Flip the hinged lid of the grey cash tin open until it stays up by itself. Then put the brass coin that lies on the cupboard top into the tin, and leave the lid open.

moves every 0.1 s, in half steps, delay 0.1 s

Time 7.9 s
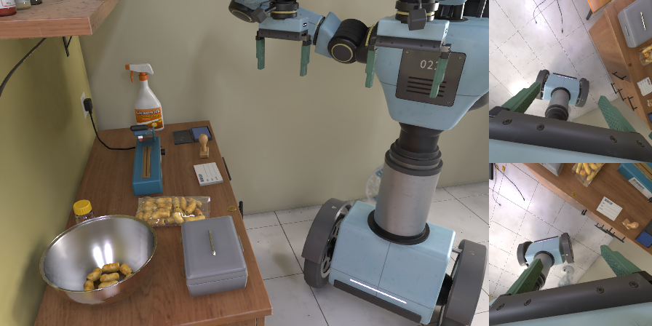C529 R526570486499600501417499555110e505534555 L577563427500600501416500555110e645521398

hold
R499504494498502502500 L496506497498502502500
R496512486497504504496 L491514493497504504494
R492528473495506509500 L480532484495508509500
R490544457492510513496 L468550474492514515495
R487558443486514520500 L457566465489518522500
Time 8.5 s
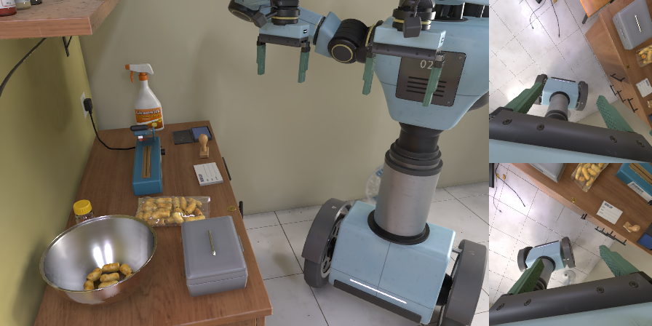C529 R525573483496600499418497557106e505534554 L575566426496600498418498557104e645523397

R483566434485518522496e488496455 L451574462487520524494
R483570428483520524500 L449578462485522526500
R482572426483520524495 L446580461485524526495
R483570428483518524500 L448580460485524526500e502548484
R481570428481518527496e491504414 L446578461485522526494
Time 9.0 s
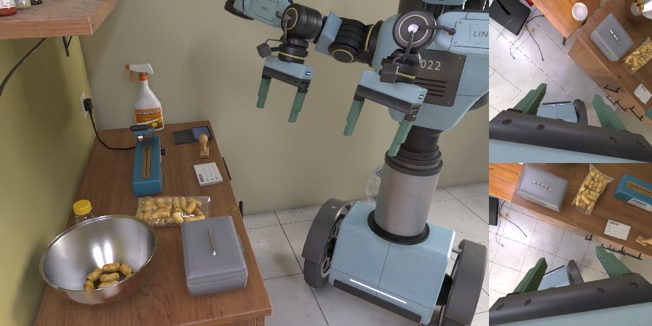C529 R520592464473595487431490572093e502531540 L560589415471595489434489575088e645536391

R481570428481518527500e492518404 L446578461485522526500
R483570428481520525496 L446578461485522526494
R483570428481520525500 L449578462485522526500
R483570428483518524496 L449578462485522526495
R481570428483518524500 L448578460485522526500
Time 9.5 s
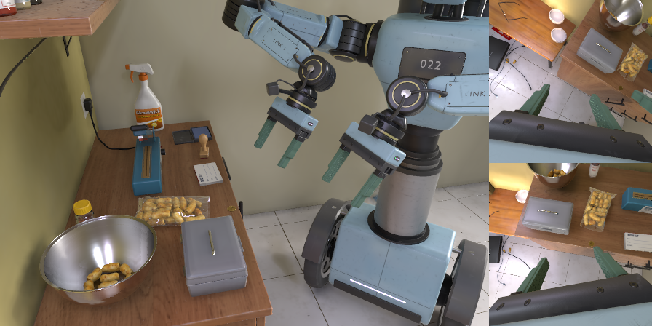C529 R516612444449583479447488584081e501535513 L546610405447583486455486588072e645551388

R481568430481518527496e520570403 L447578463486522528495
R483568432481520527500 L449576464484522528500
R483568432483520524497 L449576464483522526495e489568511
R481564434483518526500 L451574466485524526500
R480562440481518527500 L452570472485524526500
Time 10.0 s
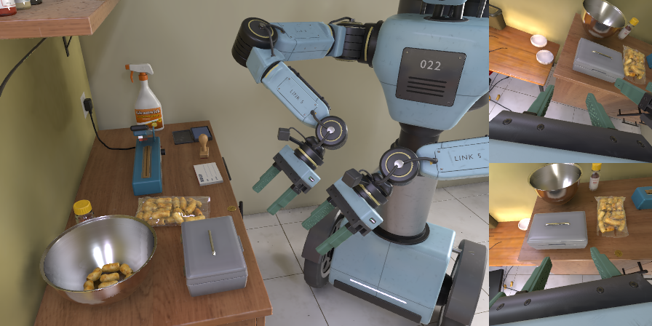C529 R511630425428566479465492593074e508551487 L532631395425566489477491597061e644570389

R481554450483518524500 L457560479487520526500
R483544462487516522500 L464550491489518522500
R487530476488512516500 L475534495490514517500
R490518487491508511500 L486520500493508511500
R494508497 L492510501497504506500
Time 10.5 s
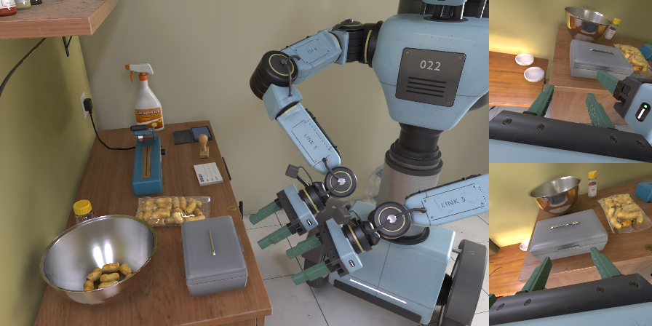C529 R507642415414549482479500598074e519568472 L523644392413549497495499600061e639586395

hold
R500500500 L500500500
hold
hold
R496506499
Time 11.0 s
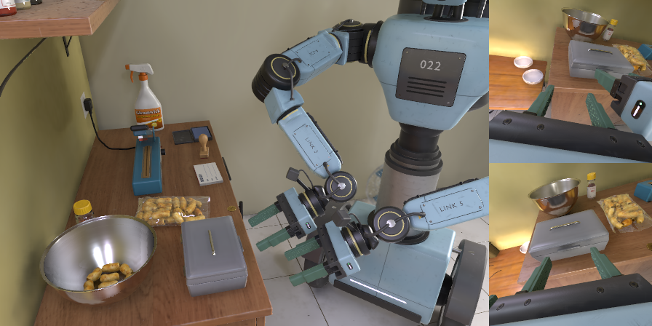C529 R507643415414547482480500598074e520570471 L522645392412547497497500600061e639588396

R489516495
R483522492e501524504
R477524491e497534510
R473518493e494528515
R475512495e497512506
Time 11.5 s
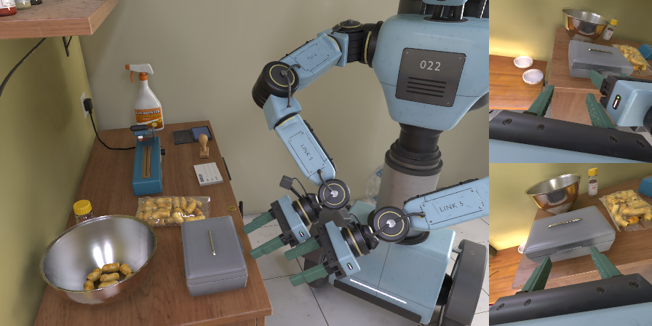C529 R503648413414547483480500598074e520574472 L522645392412547497497500600061e639588396

R481504496e497502504
R487500496
R492500499
hold
hold
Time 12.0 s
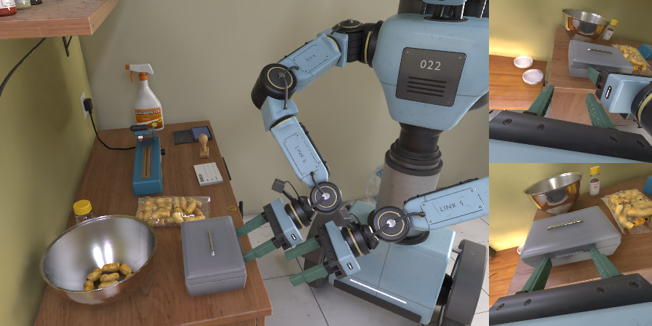C529 R499649412414547482480500598074e519576474 L522645392412547497497500600061e639588396

R498500500500500500469
hold
hold
hold
hold
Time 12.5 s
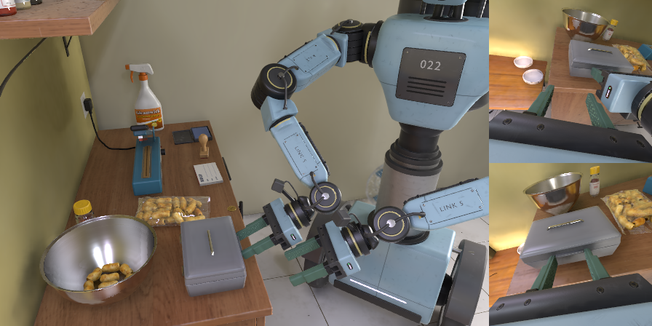C529 R499649412414547482480500598052e519576474 L522645392412547497497500600061e639588396

hold
R500500500500498500500
R504500503500492500500
R511500509500484500500e481502523
R518500514500476500500e472502534
R520500516500472502500e472498534
R518500514500476500500e476494529
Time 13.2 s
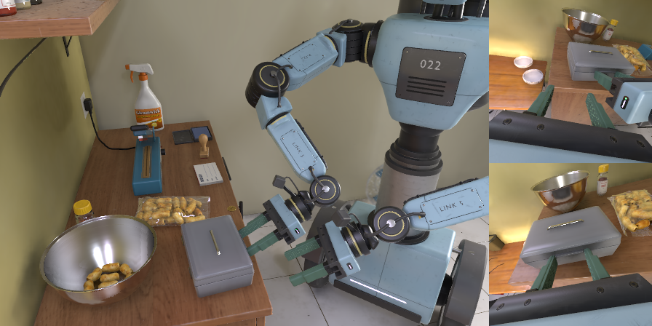C529 R502649414417547471467500594053e516576478 L522645392412547497497500600061e639588396

R513500510500482500500e483498522
R509500507e490508517
R506500503500498500525e496514513
R508500503e499510506
R511500505e500506502
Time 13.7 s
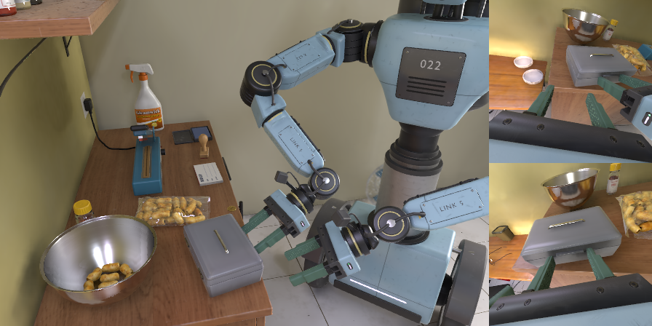C529 R504649416420547462457500590061e512577484 L522645392412547497497500600061e639588396

hold
R502500502
hold
hold
R498504512500496500517 L493504507
R497508525500494500500 L484510516500502500500
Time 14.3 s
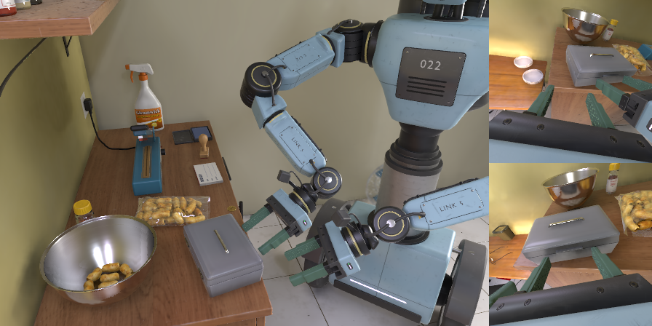C529 R506649417420547462457500590078e512578484 L522645392412547497497500600061e639588396

R489512540500492500500 L471518526500504500500
R482514547500488500500e471508556 L461522529500504500500
R479514543500488500500e473510558 L455522528500504500500
R480510533500492500500e480510549 L457520524500504500500
R477504513500496500500e487510538 L459514509
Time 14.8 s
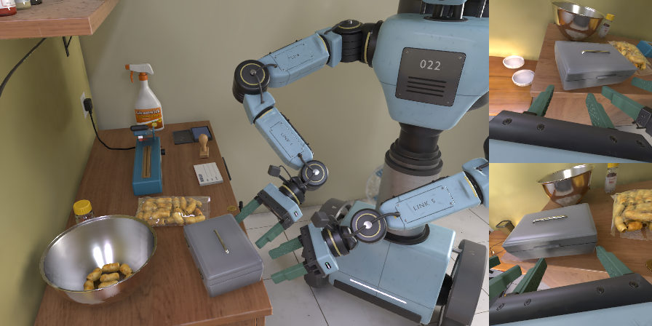C529 R502652428424547455449500586095e506579495 L513650399412547500500499600061e629589404

R473502497 L464508499
R477500491 L473500491
R485500492 L483498494
R496498486 L487498506
R503498477 L488500518498502500500
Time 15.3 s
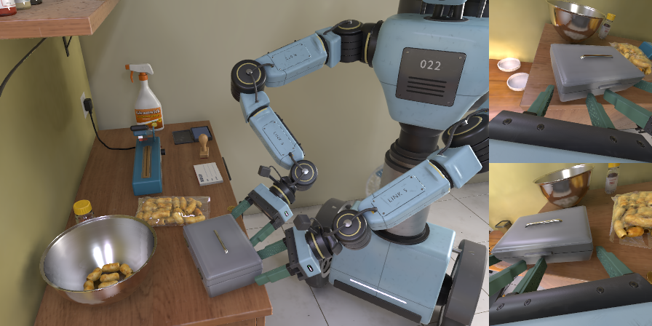C529 R497652427425547454448500585095e504580500 L505651399412547501501500600061e616588417

R509498475498500500500 L489500524
R513498472494500499500 L488500532500502500497
R514494468487498496500 L487500540502504500497
R516492468481494492500 L486500546
R514488470476492489500 L488500548
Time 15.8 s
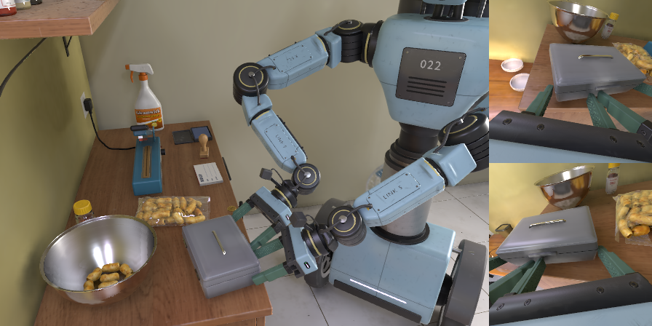C529 R498652424423546455450502587099e505581498 L504651399412548497498502600064e615588419

R514488472474492487500 L488500550
R514488472472492487505
R514486472470492486500e495498511 L490504548504510501505
R514490472478490489500
hold
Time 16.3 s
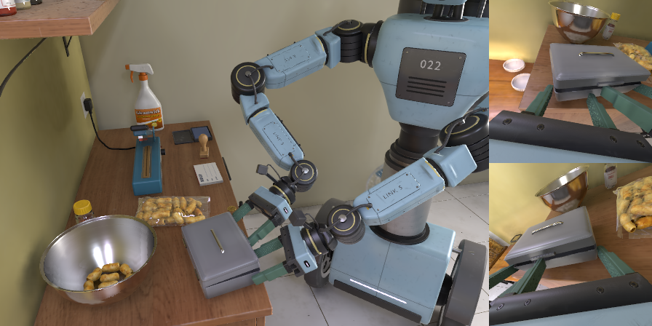C529 R498650424426543448453522585098e504582502 L504651399412548496496503600065e615588418

L490504550
L490504550506512501500
hold
hold
R506488481494490501500 L497502537
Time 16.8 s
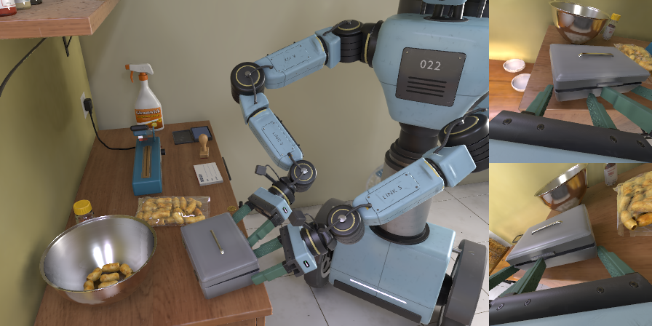C529 R497651424427543448453523585098e504582503 L504651399412548495496502600065e615588419

R493486493496490501500 L503502524
R486486502500490502500 L507504509
R485486508504494503500 L513504494
R485474506514496500500 L517502490
R480456505526498499500e487448506 L523498493
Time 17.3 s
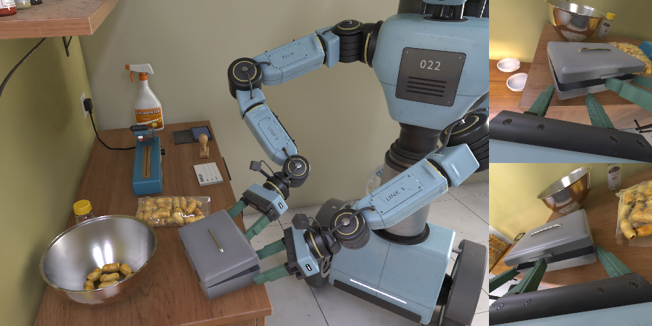C529 R495648425429544445448520583094e502580506 L506651399412547501501500600060e615588418

R475438495531500492500e486430502 L535494504
R471430492532500486500e487424508 L551486505
R462426487530500480500 L563472502
R454430484527500476500 L568458495e590498432
R447440479523500473500 L562460494e576488448
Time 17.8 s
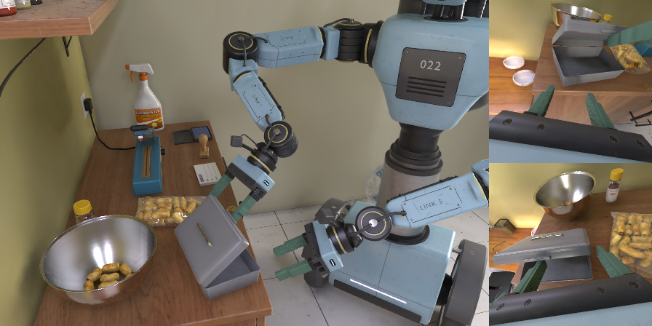C529 R486631423436565459448502585094e499563509 L518647398412547501501500600060e632589401

R442452475518500471500 L552466495e560486462
R440466476516500472500 L534478498e539490477
R445476479515500474500 L520488497e523492487
R455486482513500476500 L510496501e509494493
R466492486510500481500
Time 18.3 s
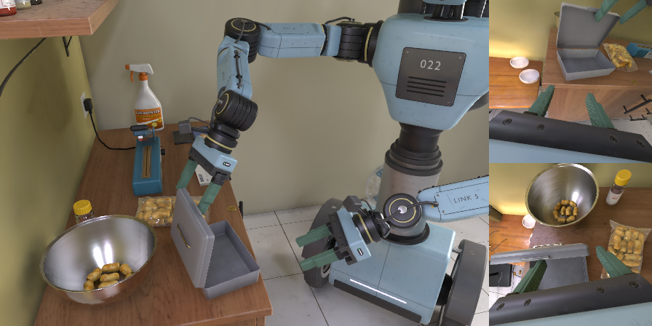C529 R470621417454584472448500585094e500553505 L529640397412547501501500600060e646586392

R483498492507500489500
hold
R500502500
hold
hold
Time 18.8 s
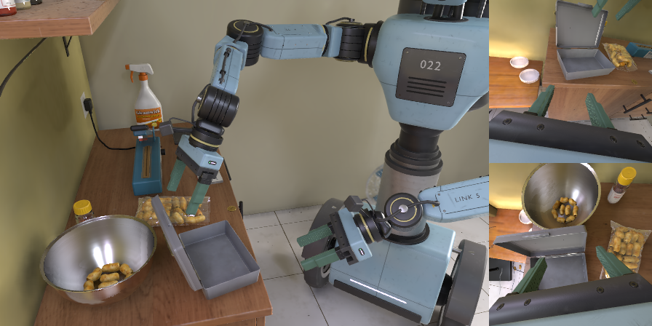C529 R467620415460588476448500585094e501554501 L529640397412547501501500600060e647586392

hold
R506504511502502498497
R513508524503502494488
R524514545504506487500
R533522566508510481489
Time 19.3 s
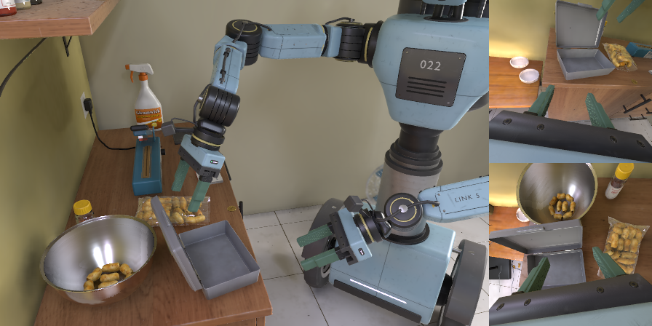C529 R468621418462590477449500586082e501554503 L529640397412547501501500600060e647586392

R543526583511512476500e485502558
R548530593513512474488e488498560
R551530596513514472500
R551532596513514472490 L500500500
R548538589513512474500
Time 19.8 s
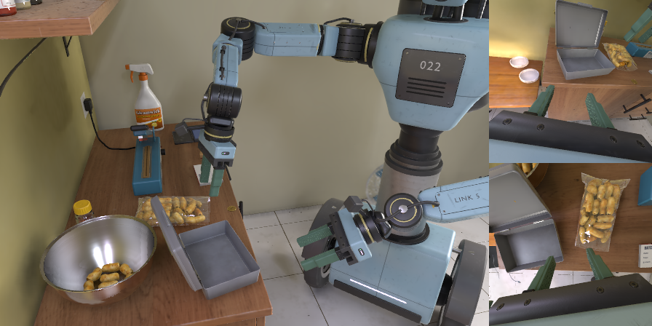C529 R481629443482598490460502592053e497554518 L529640397412547501501500600060e647586392

R543548581511510476496
R533560564510510481500
R524570547506508487500e500518516
R516574526505504491500
R506570513
